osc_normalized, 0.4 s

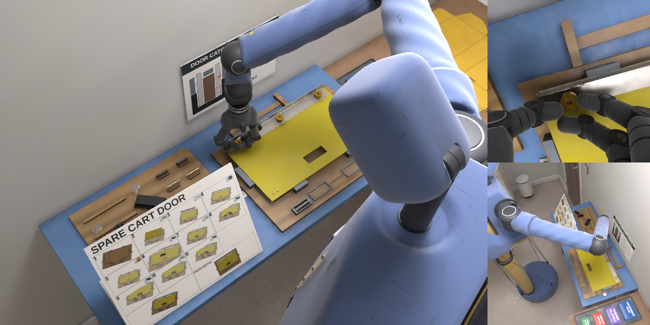R 666 -412 35, 0 0 -100, -56 -83 1, 4, tips 0 -19 160, 15 19 161, -15 -4 154. Base. Camera 17 407 1402, 36 -46 -81, -79 -62 1

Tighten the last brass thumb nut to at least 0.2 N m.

[0.000, 0.000, 0.000, 0.000, 0.000, 0.000, 0.74, 0.000, -0.053, 0.000, 0.000, 0.059, 0.000, 0.000, 0.101, 0.018, 0.000, 0.000, 0.000]
